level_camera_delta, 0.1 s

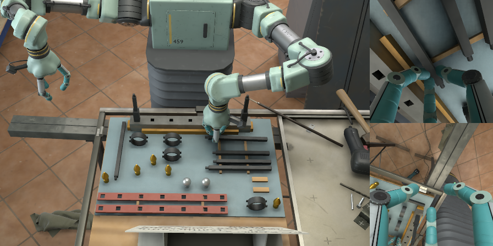R -411 941 914, 0 100 0, 14 0 99, 46, tips 0 -31 147, 27 16 147, -26 15 147. L 105 1136 884, -1 100 0, -1 0 -100, 5, tips 0 16 146, 7 -6 143, -3 -6 145. Base. Camera 1186, 0 77 64, 100 0 0

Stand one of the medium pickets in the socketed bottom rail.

R500500501500500500501t500499500i500500500m500501500 L508468502500500506517t500474484i475516478m527520473 B500500500
